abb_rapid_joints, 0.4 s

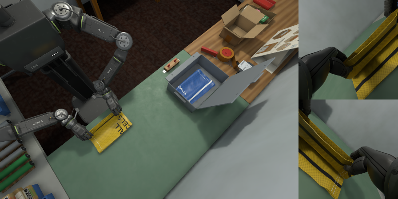R joints 67 39 -117 110 -18 -65 112, 508 -101 58, 44 8 -89, 88 15 45, 0, tips 14 38 103, 18 50 105, 3 48 104, -10 44 102, -23 46 92. L joints 67 39 -117 111 -18 -66 112, 505 98 59, 44 -8 -90, -88 15 -45, 0, tips 13 -37 102, 17 -49 105, 4 -48 104, -10 -44 102, -24 -46 92. Torso joints 782. Base. Camera 829 104 951, -26 23 -94, 67 75 -1
T_ROB_R: MoveAbsJ [66.8,39.5,-116.5,110.2,-18.2,-64.9,112.1], vmax, fine, tool0;
T_ROB_R: g_MoveTo 0.0;
T_ROB_R: Set_thumb [13.9,37.9,102.7];
T_ROB_R: Set_index [18.1,49.7,104.9];
T_ROB_R: Set_middle [3.1,47.5,104.0];
T_ROB_R: Set_ring [-10.3,44.5,102.3];
T_ROB_R: Set_little [-23.0,45.9,91.6];
T_ROB_L: MoveAbsJ [67.2,38.9,-117.0,110.7,-17.5,-66.0,112.2], vmax, fine, tool0;
T_ROB_L: g_MoveTo 0.0;
T_ROB_L: Set_thumb [13.3,-37.0,102.4];
T_ROB_L: Set_index [17.2,-48.9,105.1];
T_ROB_L: Set_middle [3.7,-47.9,104.3];
T_ROB_L: Set_ring [-10.0,-44.1,102.4];
T_ROB_L: Set_little [-23.6,-45.8,91.8];
Set_torso [782.1];
Set_base [0.0,0.0,0.0];

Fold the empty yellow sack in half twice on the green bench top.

T_ROB_R: MoveAbsJ [65.0,39.1,-117.0,109.3,-21.4,-65.7,114.0], vmax, fine, tool0;
T_ROB_R: g_MoveTo 0.5;
T_ROB_R: Set_thumb [13.9,42.0,101.2];
T_ROB_R: Set_index [17.6,44.5,103.1];
T_ROB_R: Set_middle [3.1,46.8,103.7];
T_ROB_L: MoveAbsJ [65.4,38.4,-117.6,109.7,-21.0,-67.0,114.0], vmax, fine, tool0;
T_ROB_L: g_MoveTo 0.4;
T_ROB_L: Set_thumb [13.7,-41.7,100.5];
T_ROB_L: Set_index [17.6,-43.9,103.9];
T_ROB_L: Set_middle [3.7,-48.0,103.7];
Set_base [0.1,0.1,0.0];
